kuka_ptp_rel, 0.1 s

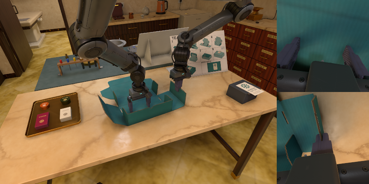R joints 10 46 -65 103 -50 -53 134, 221 -206 874, 0 0 -100, -35 -94 0, 2. L joints 42 6 -102 63 -50 -34 119, 316 10 815, 0 0 -100, -35 -94 0, 94. Torso joints 672. Base. Camera -209 485 1402, 61 -55 -57, -69 -72 -4

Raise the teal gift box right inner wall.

R: PTP_REL {A1 0.85, A2 -0.25, A3 0.56, A4 1.74, A5 -4.22, A6 -0.60, A7 3.95}
R: GRIP(0.2)
L: GRIP(93.8)
